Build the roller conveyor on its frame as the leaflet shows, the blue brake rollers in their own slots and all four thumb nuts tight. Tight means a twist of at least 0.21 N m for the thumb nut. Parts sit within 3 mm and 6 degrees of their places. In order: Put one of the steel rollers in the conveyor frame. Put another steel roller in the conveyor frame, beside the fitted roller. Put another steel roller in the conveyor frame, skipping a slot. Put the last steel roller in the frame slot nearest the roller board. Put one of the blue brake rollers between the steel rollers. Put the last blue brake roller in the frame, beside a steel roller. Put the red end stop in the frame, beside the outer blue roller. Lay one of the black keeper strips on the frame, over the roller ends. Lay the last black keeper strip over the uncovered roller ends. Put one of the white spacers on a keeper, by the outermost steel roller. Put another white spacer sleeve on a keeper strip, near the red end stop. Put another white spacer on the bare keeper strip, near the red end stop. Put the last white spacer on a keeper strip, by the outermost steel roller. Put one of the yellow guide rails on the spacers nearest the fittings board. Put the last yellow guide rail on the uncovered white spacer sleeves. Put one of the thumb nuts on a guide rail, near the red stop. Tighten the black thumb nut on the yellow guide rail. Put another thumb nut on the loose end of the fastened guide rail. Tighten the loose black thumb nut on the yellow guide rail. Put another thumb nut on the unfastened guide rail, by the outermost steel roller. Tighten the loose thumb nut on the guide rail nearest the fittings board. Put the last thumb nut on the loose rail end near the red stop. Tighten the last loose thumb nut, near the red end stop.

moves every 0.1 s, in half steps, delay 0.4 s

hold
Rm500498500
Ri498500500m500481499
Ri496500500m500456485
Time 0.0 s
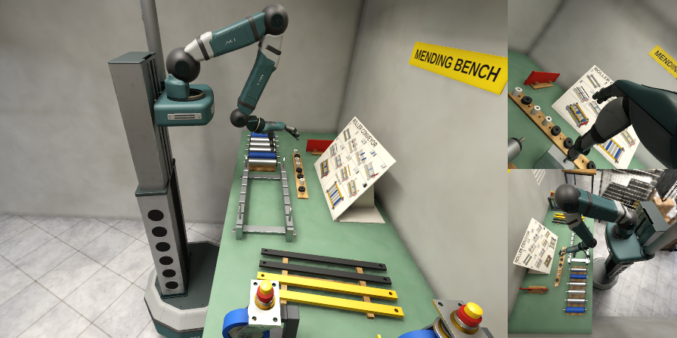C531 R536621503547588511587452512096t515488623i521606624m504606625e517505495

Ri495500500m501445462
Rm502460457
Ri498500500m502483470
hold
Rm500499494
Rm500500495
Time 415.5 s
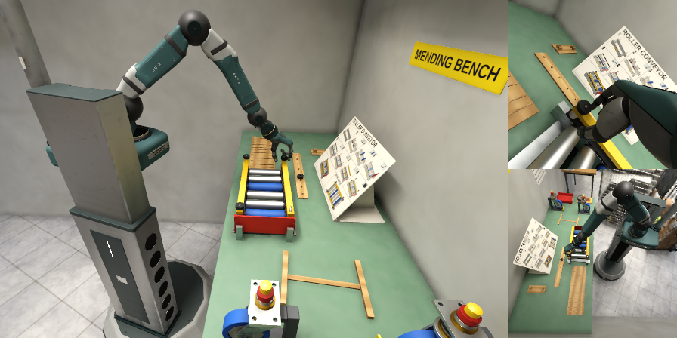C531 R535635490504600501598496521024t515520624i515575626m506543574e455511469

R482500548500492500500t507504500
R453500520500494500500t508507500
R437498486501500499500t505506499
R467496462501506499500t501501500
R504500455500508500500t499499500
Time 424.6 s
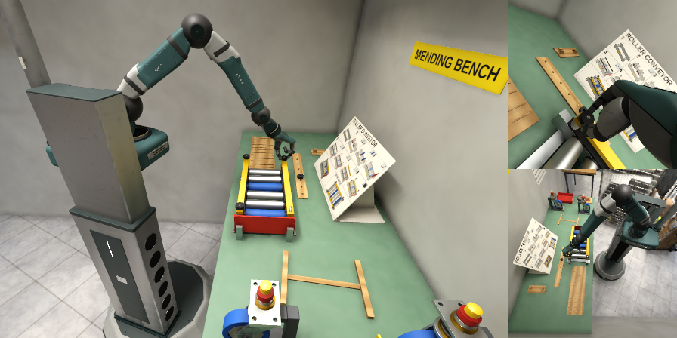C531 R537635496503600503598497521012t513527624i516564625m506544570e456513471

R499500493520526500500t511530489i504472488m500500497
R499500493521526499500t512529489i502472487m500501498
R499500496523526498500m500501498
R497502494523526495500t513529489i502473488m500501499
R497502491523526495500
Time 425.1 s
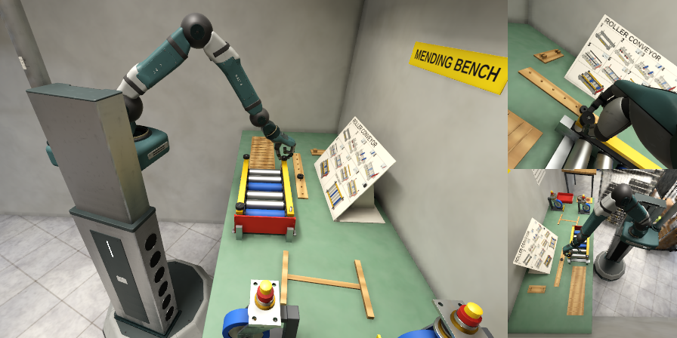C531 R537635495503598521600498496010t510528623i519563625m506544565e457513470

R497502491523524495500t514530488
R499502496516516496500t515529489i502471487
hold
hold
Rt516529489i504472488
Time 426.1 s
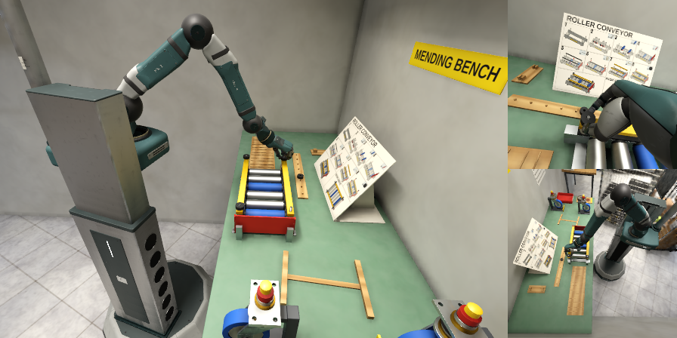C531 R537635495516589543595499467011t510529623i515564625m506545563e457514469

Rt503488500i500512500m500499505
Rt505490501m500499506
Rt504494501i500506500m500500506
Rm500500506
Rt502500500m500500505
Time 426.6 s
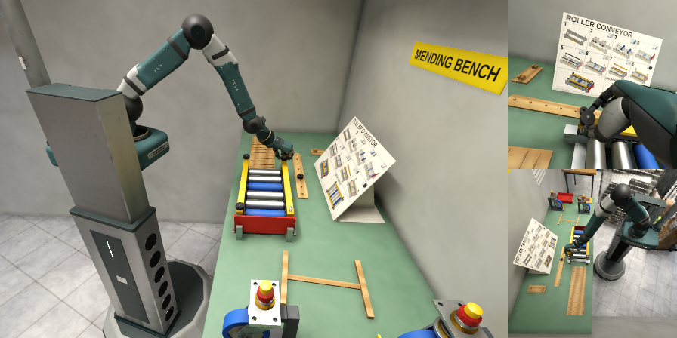C531 R537635495516589543594499467015t509526623i515567625m506545563e457514469

hold
Rm500500502
hold
hold
R499490496
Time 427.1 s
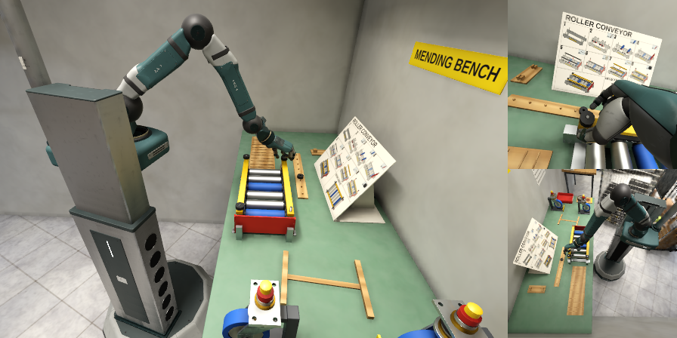C531 R537635495516589543594499467030t514516624i515578625m506544572e457514469

R496478490i500499500
R495464483499502501500t500506499i500493499m500500499
R491460479496500501500t500501500i500499500m500499500
R492468477490494501500t500509499i500492499m500500499
R495482480486490502500t500499501i500502501m500500501
R497494489489492503500i500502500
R500498494
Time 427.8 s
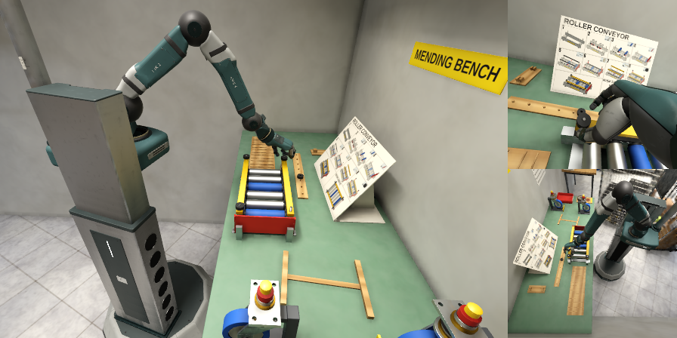C531 R537632493516589543594499467029t515516624i515577625m506544574e455511468

hold
R500500500
hold
hold
hold
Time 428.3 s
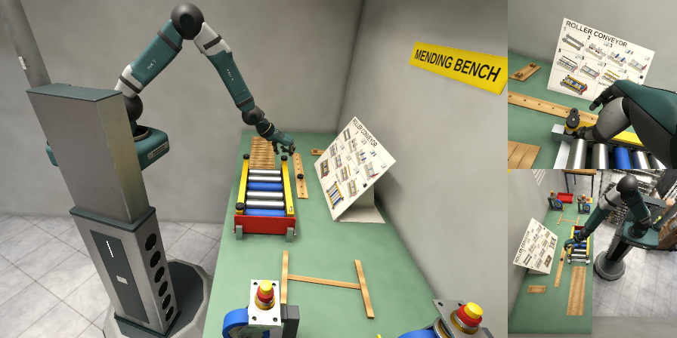C531 R535626489513592536596498471025t515519625i515575625m506543574e451507466

R499500501
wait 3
B496500504
B485500514
B469499527
R497498497 B454499535
B445499540
B443499544
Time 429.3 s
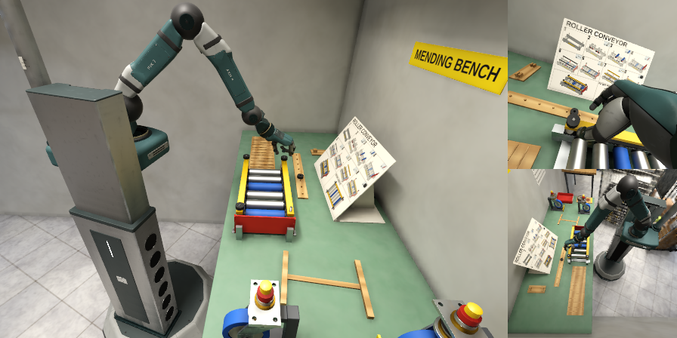C531 R535627489513592537596498472026t515518625i515575625m506544575e451507466

R500500503500500500500 B447499543
B457500536
B471500524
B488501510
R503502503
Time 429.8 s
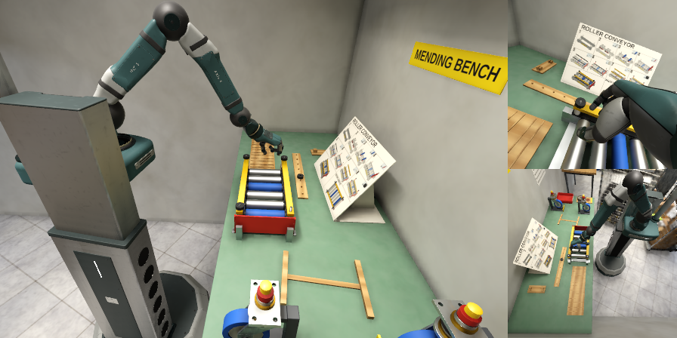C531 R521626488507592538599498487026t515518625i515575625m506544575e441507453

hold
hold
hold
hold
hold
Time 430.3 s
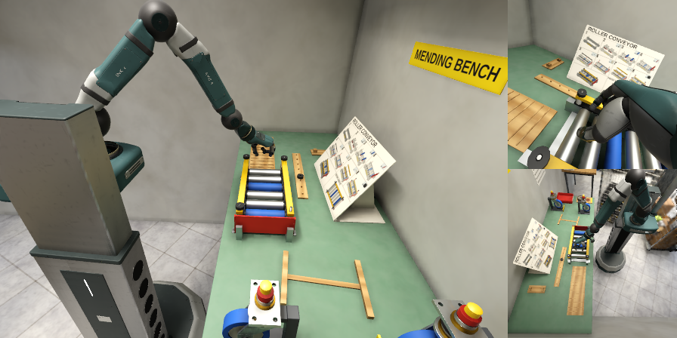C531 R514626485504592539600498494026t515518625i515575625m506544575e437507444

hold
hold
R524500499497498500500 B500500500
R551502501493496501500
R575502500490496501500
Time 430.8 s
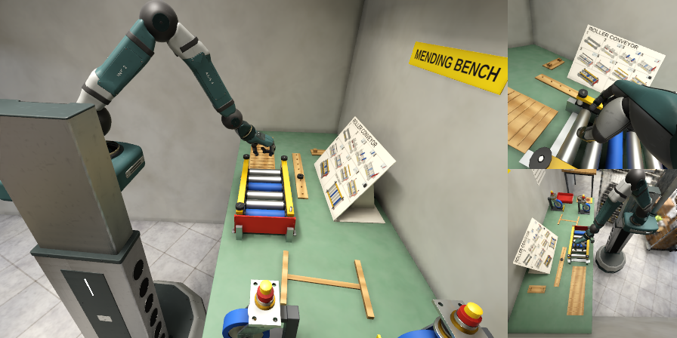C531 R514627486504592538600498494026t515518625i515575625m506544575e437507444

R589502498487494501500
R599502497486492500500
R603504498486492500500
R605510503487492501500
R599516508487490501500
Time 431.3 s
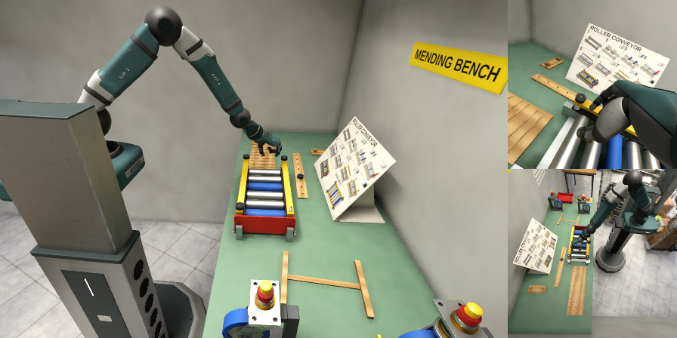C531 R520627486503593535600498496026t515518625i515575625m506544575e441510445

R583532520489486500500
R563548531490486498500
R539560532493488496500
R519562526496490496500
R507550516497492494500
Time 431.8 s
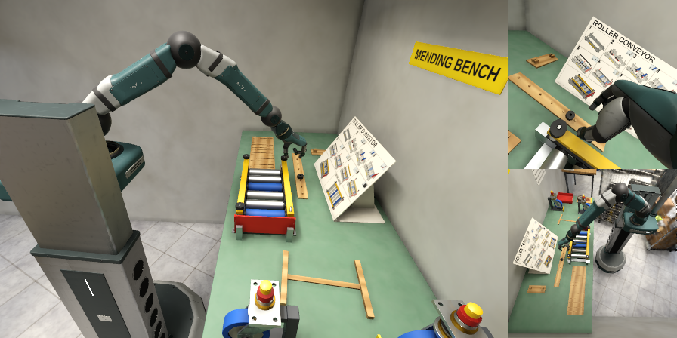C531 R546629486499597524600500503026t515518625i515575625m506544575e453526446

R501534510
R500518506
hold
hold
hold
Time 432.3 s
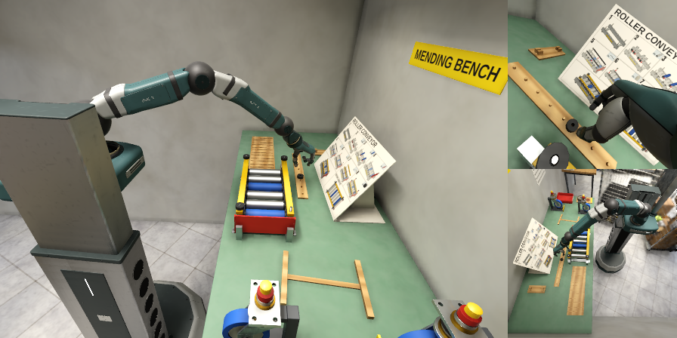C531 R558642493498599517599499514026t515518625i515575625m506544575e460545450

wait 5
R501498499
hold
hold
hold
R500526500
R501548501
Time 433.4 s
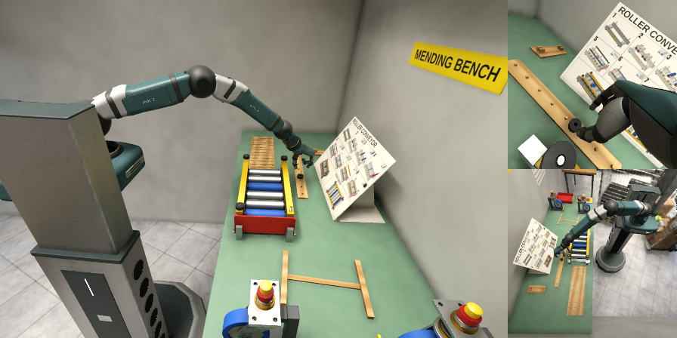C531 R558645494500599517599498515026t515518625i515575625m506544575e460547450

R501556504
R501546507500498500500
R500536506
R498528504t500506500i500496500
R500518503
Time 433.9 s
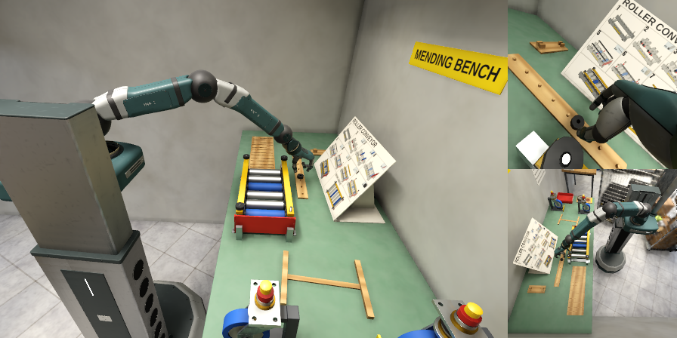C531 R558651494500599517599498515026t515518625i515575625m506544575e461550451

Rt500506500
Rt500505500i500496500
Rt500505500
Rt500505500i500496500
Rt500505500i500496500
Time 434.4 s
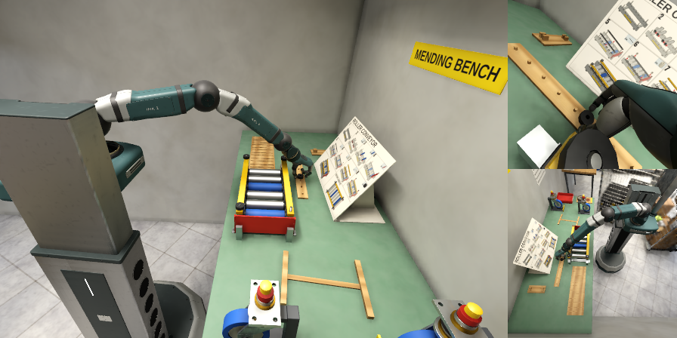C531 R558659495499599516599498516020t515523625i515572625m506544575e462558452

Rt500502499i500498500
Rt500506498i500494499m500500498
R500498500t500510497i501490498m500500497
R500486500t500508498i501491498m500500497
R499470499t500509498i501491498m500500497
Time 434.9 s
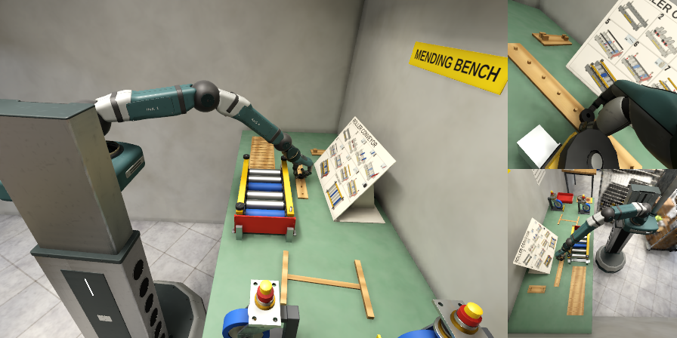C531 R558659495500599517599498516013t516528625i515569626m506544575e462558452

R500452494500502503500m500500497
R502438484498504504500m500500497
R501440458500508506500t500508498m500500497
R500450428500512506500
R498460405500514503500i501492498m500500497
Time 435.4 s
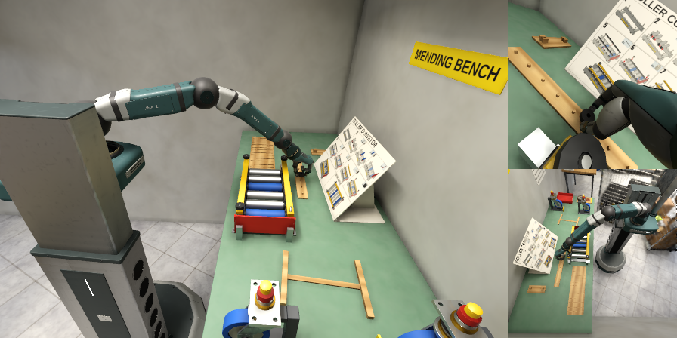C531 R558655495499599517599498516012t515529624i515568625m506544570e462556451

R496464394499516501500m500500497
R489468389500516500500m500500497
R483468389500516500500m500501498
R474468389500516500500
R469468392500516500500
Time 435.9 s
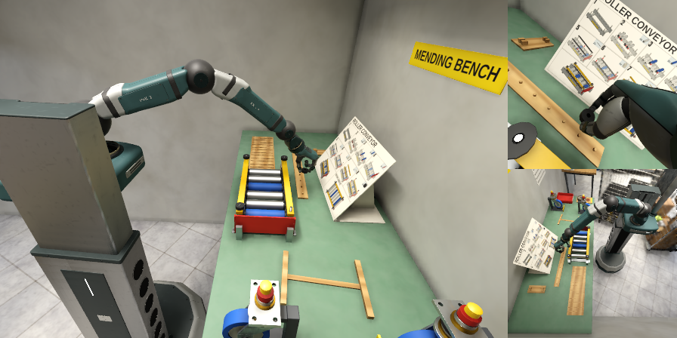C531 R558643481497599516600501508012t515529624i515568625m507544567e461542445

R463468392499516499500
R460470394499516499500
R457472394499516499500
R457472394499516499500
R454474394497516500500
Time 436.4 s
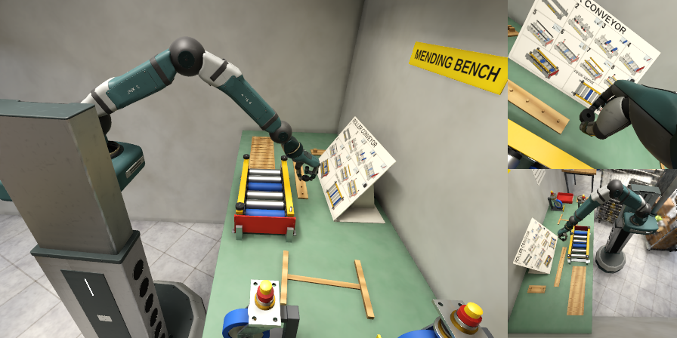C531 R552633451501599517600501492012t515529624i515568625m506545563e457527432

R452478397499518501500
R454488406500516500500
R458500418499514499500
R472514444499510499500
R485522470
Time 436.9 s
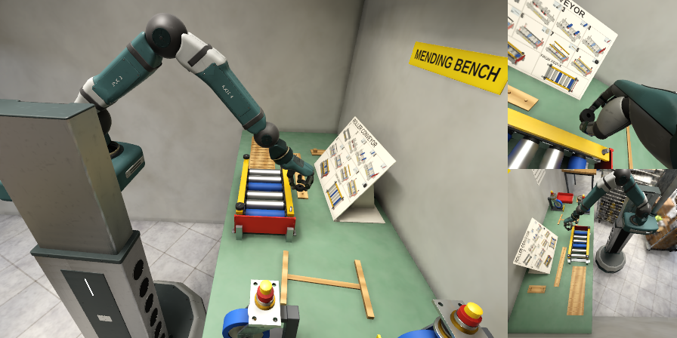C531 R542626424505599516597499477012t515529624i515568625m506545563e448514421

R496518487
hold
hold
R499500499
hold
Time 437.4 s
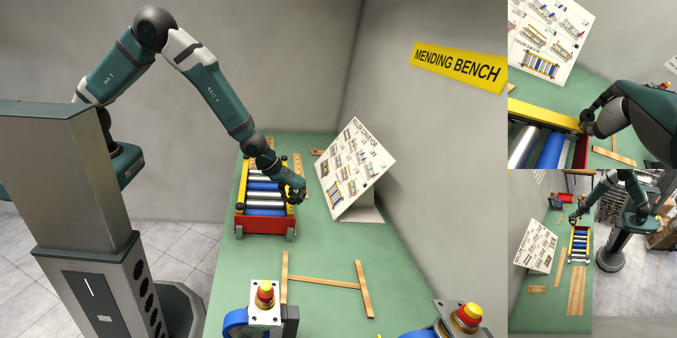C531 R534628409507599515595498468012t515529624i515568625m506545563e445510414

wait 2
R499508501
R497516503
R497520503
R499514501
R500508500
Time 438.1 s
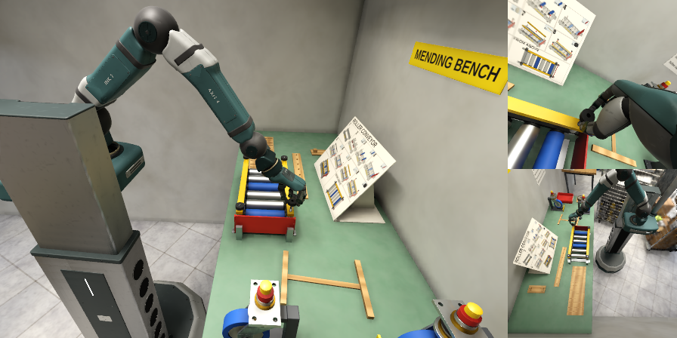C531 R534629409507599514595498468012t515529624i515568625m506545563e445511414

hold
hold
hold
R500504500
R500508500
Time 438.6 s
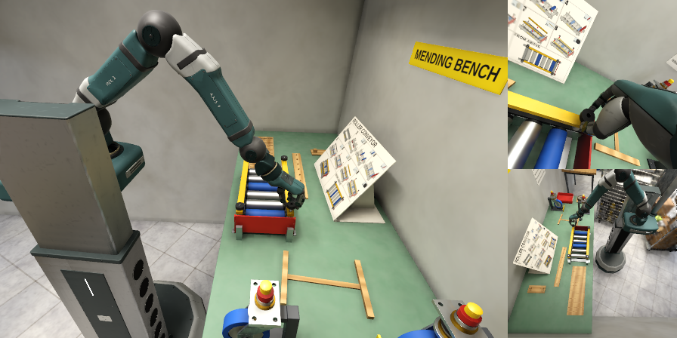C531 R534632409507599515595498468012t515529624i515568625m506545563e447513414

R500510500
R500506500
R500504500
hold
hold
